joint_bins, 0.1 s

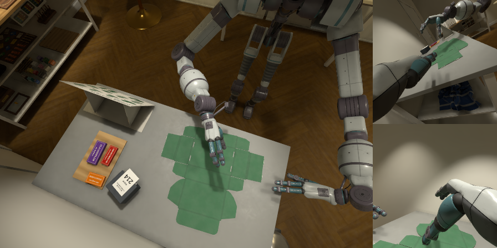R joints 59 38 -38 105 21 -23 54, 846 -76 1034, 55 60 -58, 72 2 70, 119, tips 21 -14 152, 30 130 154, 6 130 154. L joints 72 33 -22 58 92 -85 -75, 853 312 886, 8 -32 -95, -24 92 -33, 33, tips 73 -128 92, 37 -174 124, 6 -190 126. Torso joints 466. Base. Camera 1076 -120 1893, -34 -18 -93, -36 93 -5

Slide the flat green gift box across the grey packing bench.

127 129 128 130 132 116 139 255 128 128 128 128 128 128 128 128 128 128 128 128 128 128 128 128 71 128 128 128 128 128 128 128 128 128 128 128 128 128
